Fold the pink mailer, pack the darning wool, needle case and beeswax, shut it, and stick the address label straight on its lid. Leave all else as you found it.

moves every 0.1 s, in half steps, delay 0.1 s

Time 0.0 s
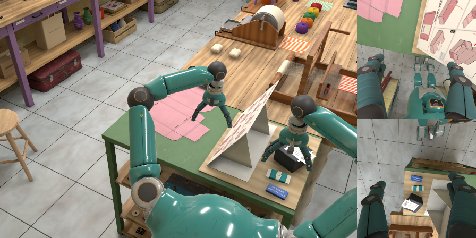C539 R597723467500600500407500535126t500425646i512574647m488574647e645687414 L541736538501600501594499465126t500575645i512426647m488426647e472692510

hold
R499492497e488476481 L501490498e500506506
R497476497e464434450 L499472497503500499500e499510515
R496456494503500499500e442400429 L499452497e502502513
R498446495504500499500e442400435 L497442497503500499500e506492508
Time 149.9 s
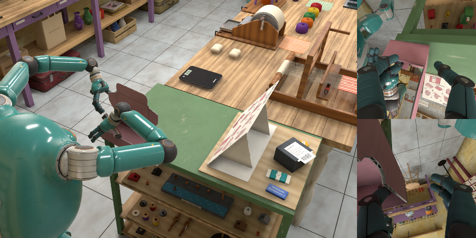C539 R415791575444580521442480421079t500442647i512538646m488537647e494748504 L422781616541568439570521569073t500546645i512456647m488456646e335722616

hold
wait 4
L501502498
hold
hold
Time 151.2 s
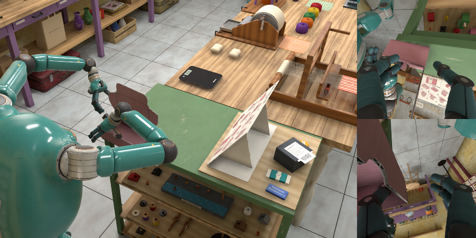C539 R415791575444580521442480421079t500442647i512538646m488537647e494748504 L421780615543571444559525577066t500542645i512459647m488460646e330718616

L498490489502470518500t500495500i500505500m500505500
L498490489502470518500t500495500i500505500m500505500
L498492489502470518500t500495500i500505500m500505500e487458494
L496492488502468518500t500495500i500505500m500505500e496452492
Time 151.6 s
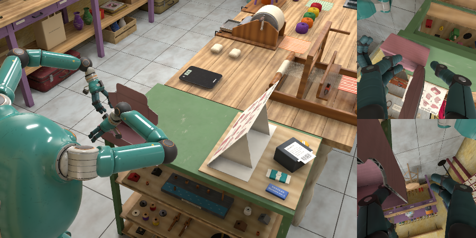C539 R415791575444580520442480421079t500442647i512538646m488537647e494748504 L421778613545578456536529589056t500537645i512464647m488465646e326710615

L496492488502468518500t500495500i500505500m500505500e499454491
L498490489502470518500t500495500i500505500m500505500
L498492489500470517500t500495500i500505500m500505500
L500492487502468518500t500495500i500505500m500505500
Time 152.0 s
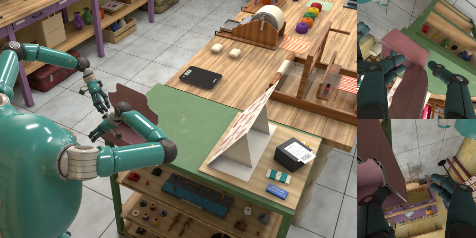C539 R415791575444580520442480421079t500442647i512538646m488537647e494748504 L420776611543584468511531595044t500531646i512470647m488470646e326700613

L500494487502468520500t500495500i500505500m500505500
L502494488502470520500t500495500i500505500m500505500
L502498488502470518500t500495500i500505500m500505500
L505500487502468518500t500495500i500505500m500505500
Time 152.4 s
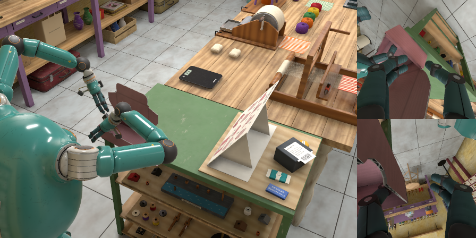C539 R415791575444580520442480421079t500442647i512538646m488537647e494748504 L420775608538590479485529595033t500525646i512475647m488476646e331691610

L507502486502468518500t500495500i500505500m500505500
L510502484502470518500t500495500i500505500m500505500
L510504484502470520500t500495500i500505500m500505500
L509504486502468520500t500495500i500505500m500505500
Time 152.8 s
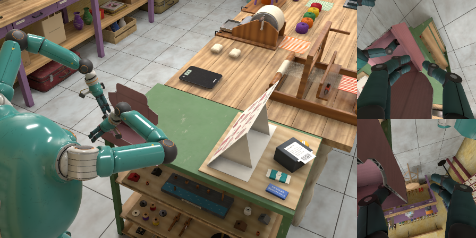C539 R415791575444580520442480421079t500442647i512538646m488537647e494748504 L422775605530594488460524589021t500519645i512481647m488481646e340684606

L511504487502468518500t500495500i500505500m500505500
L511504487502468518500t500495500i500505500m500505500
L511506487502468518500t500495500i500505500m500505500
L511506487504470518500t500495500i500506500m500505500
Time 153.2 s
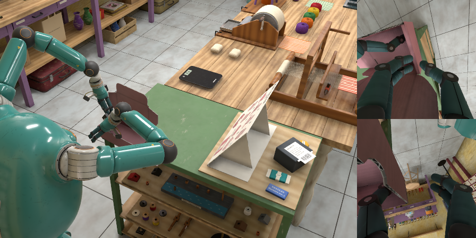C539 R415791575444580520442480421079t500442647i512538646m488537647e494748504 L424776603520598496437516576010t500514645i512486647m488487647e351678601

L510506484504470518500t500495500i500506500m500505500
L512504485503470516500t500495500i500506500m500505500
L507502492501482511500t500495500i500506500m500505500
Lt500497499i500503499m500502499
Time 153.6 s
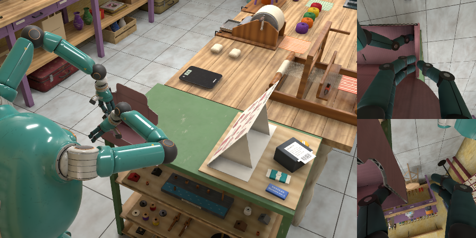C539 R415791574444580520442480421079t500442647i512538646m488537647e494748504 L426777599508600501421506561000t500508646i512493647m488492647e360676596

Lt500488494i500510495m500509496
L498500499500500500500t500479488i500517491m500517492
Lt500473482i500522487m500522488
Lt500480488i500517491m500516492
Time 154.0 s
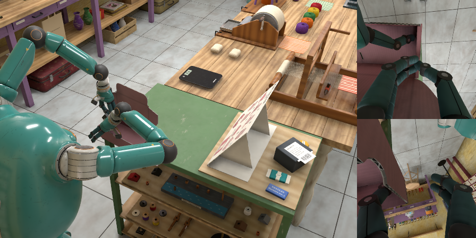C539 R415791575444580520442480421079t500442647i512538646m488537647e494748504 L426777599507600501421505561000t500502643i512497645m488497645e360676596

Lt500487493i500511495m500510495
Lt500495497i500505498m500505498
Lt500501500i500501500m500499500
Lt500503501i500499501m500498501
Lt500502500
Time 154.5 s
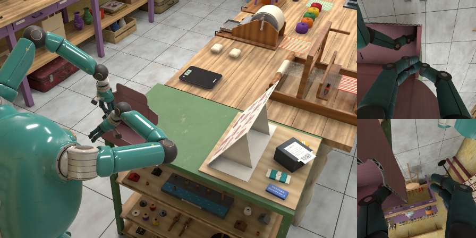C539 R415791575444580520442480421079t500442647i512538646m488537647e494748504 L426777599507600501421505561000t500504644i512497646m488496646e360676596

Li500499500
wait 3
L500508500
L500516500
L500520500
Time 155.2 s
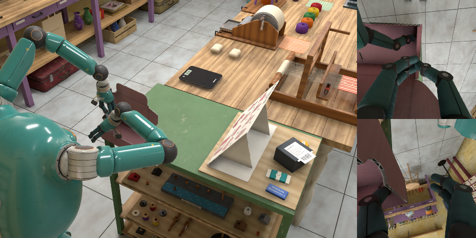C539 R415791575444580520442480421079t500442647i512538646m488537647e494748504 L426779599507600501421505561000t500504644i512496646m488496646e361677596

L503518499
L503518499
R500502500 L501524498t500498499i500502499m500502499
L501530498
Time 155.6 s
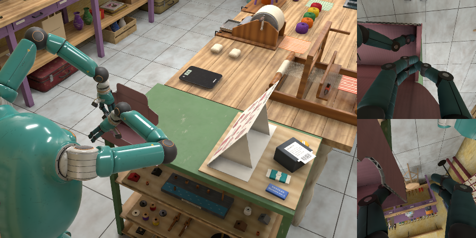C539 R415791574444580520442480421079t500442647i512538646m488537647e493748504 L426780599508600501421505561000t500504643i512496646m488496646e362678596

L503534499t500496500i500504499m500503499
L503536499t500495500m500503499
Li500505499m500504499
Lt500494499i500506498m500505498
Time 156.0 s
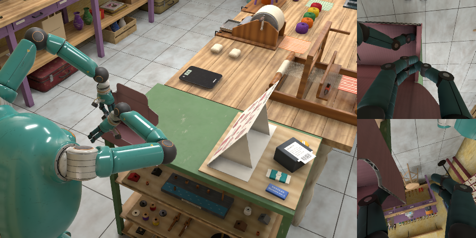C539 R414791574444580520442480421079t500442647i512538646m488537647e493748503 L426780599507600501421505561000t500504642i512496646m488496646e362678596

Lt500492499i500508498m500506498
hold
Lt500491498i500509497m500507497
L503536497t500490496m500508496
Li500510495
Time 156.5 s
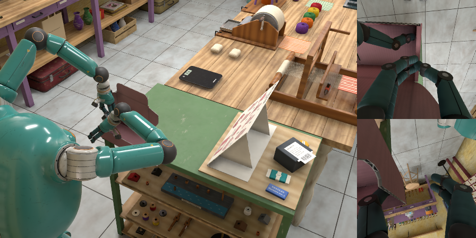C539 R414791574444580520442480421079t500442647i512538646m488537647e493748504 L426780599507600501421505561000t500503643i512496646m488497646e362678596

R505496504t500503500i500497500m500497500 Lt500489495i500511495m500508496
R516472503t500516498i500495500m500495500 L503524497
R529446502t500517498m500495500 L503510497t500487495i500512495m500509496
R540432495505492493500t500515499i500495500m500496500 L503496497
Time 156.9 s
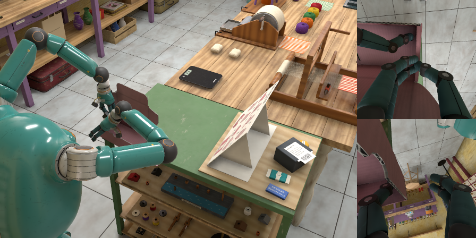C539 R417786574444580521442480421063t500453646i512534646m488534647e495745503 L426780599507600501421505561000t500504643i512496646m488497645e362678596

R546434484509484486500t500510499i500497500 L503484497t500485493i500513494m500510495
R547446480513478481500t500502500m500498500 L500472500t500489494i500510495m500509495
R548464478514474479500t500511498i500491498m500491498 L500468500501502498500
R549480481514474479500t500505500i500499500m500499500 L503480497503514499500t500489494i500511495m500510495
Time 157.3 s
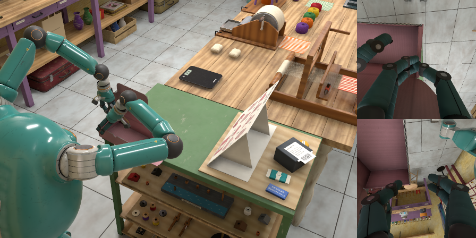C539 R428774570452585520453494412051t500462645i512531646m488530647e499735499 L427775599508600501421506561000t500501643i512497646m488497645e360675595

R550490483514474477500t500505500i500501500m500501500 L508496494504528499500t500487493i500512494m500511495
R549496485514474477500i500504501 L511502493504536499500m500512494
R548498485514474479500 L511504493504538499500
R548498485514474479500 L510504495504538499500t500492496i500508496m500507496
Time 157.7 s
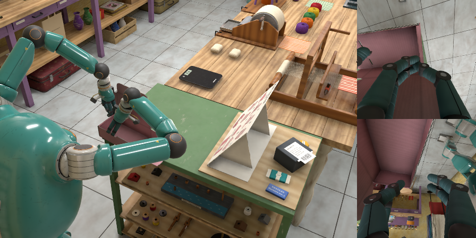C539 R438772567462590521471510405047t500467645i512531646m488531647e502731493 L429774598508600503438503578000t500501643i512497646m488497645e360676595

R550500483514474477500 L511504493504538499500t500498499i500503499m500502499
R548500485514474477500 L511502493504538499500t500503501i500499500m500499500
R548500485514474477500 L511502493504538499500
R548500483514476479500 L511502493504536499500
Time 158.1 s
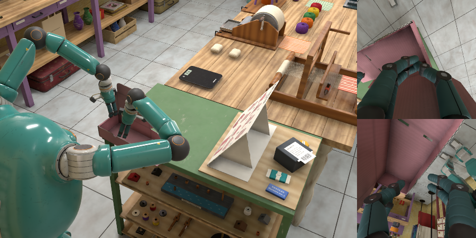C539 R449772563473593524493524403047t500467645i512531647m488531647e504728486 L431774596510599504462500593000t500503644i512496646m488496646e361677596

R548500483515476480500 L511504493504536499500t500501500
R549500485516474478500 L513502494505538498500
R548502489514474477500 L513502494505538498500
R548506491514474479500 L513504494504538499500
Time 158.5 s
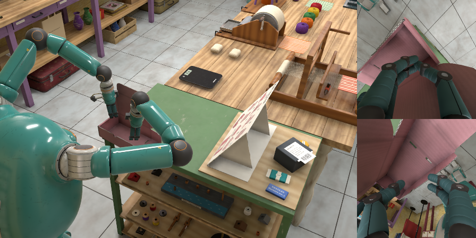C539 R460771560483594531516533407047t500467645i512531647m488531647e506725477 L434774595512599505489496599000t500503644i512496646m488496646e362679597

R547508493514474479500e506488460 L513508492504536499500
R550512496516474478500 L515512493504536499500
R549514498516476478500 L518514491504538499500e513508498
R549516498514476477500 L518518491504538499500e518512498
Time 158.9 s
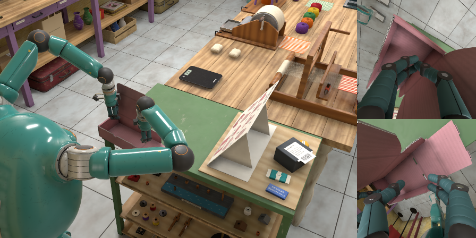C539 R471774559492592539539539416047t500467645i512531647m488531647e507724469 L437776593513599505517493598000t500503644i512496646m488496646e364682597

R549516500514474477500 L520520490505538498500m500499500e516518501
R548514502516474478500 L523522489505536498500
R549520500514474479500 L523530489504536499500
R550518502515476480500 L525532490504536499500
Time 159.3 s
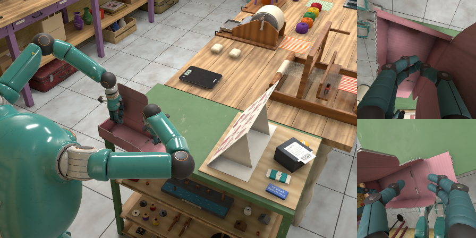C539 R483777559499588548563538432047t500467645i512531647m488531647e507723461 L442782591515599505547488588000t500503643i512496646m488495646e368686597

R550516502516476478500 L523540489504534499500
R548518502516474478500 L513550492503524499500
R549516500516474478500 L506556496501510498500t500501500
R549518500514476477500 L500560500
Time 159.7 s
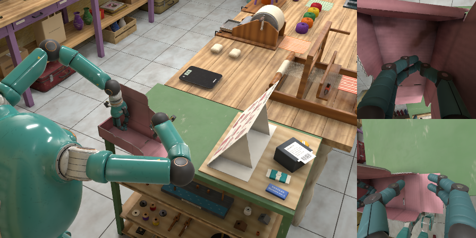C539 R492780559502582557578534448047t500467645i512531647m488531647e506723453 L445791589516599504559487580000t500503643i512496646m488495646e373694598

R546516501514476479500 L500558500m500501500
R532512500509484486500 L500536500
R513506500504494495500 L497528501t500497499i500500501m500503499
R503504503 Lt500486493i500508497m500511495
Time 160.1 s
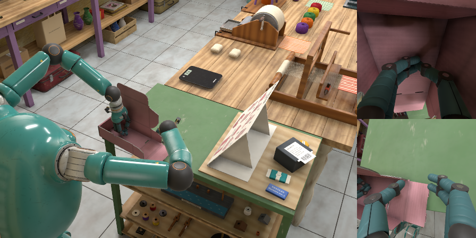C539 R499782559504578563587528460047t500467645i512531647m488531647e505723450 L445796589517598505558485580000t500504643i512499643m488496645e374696598

Lt500476485i500516492m500518490
Lt500475484i500518491m500519489
Lt500476485m500518490
R501496503
